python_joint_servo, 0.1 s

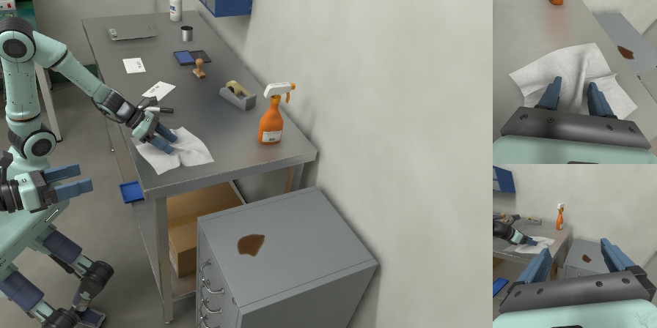R joints -20 -22 -7 136 97 38 28, 286 -35 1063, 58 81 -7, 78 -53 32, 94. L joints 67 -24 29 143 125 23 41, 283 374 869, 76 23 -61, 29 -96 0, 50. Torso joints 182. Camera 818 -549 1714, -21 73 -65, 93 35 9
right.servo_j([-0.343, -0.378, -0.121, 2.379, 1.687, 0.662, 0.484])
right.gripper.move(0.094)
left.servo_j([1.169, -0.414, 0.514, 2.493, 2.175, 0.408, 0.720])
left.gripper.move(0.050)
torso.move(0.182)

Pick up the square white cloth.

left.servo_j([1.168, -0.418, 0.510, 2.502, 2.173, 0.410, 0.719])
left.gripper.move(0.043)
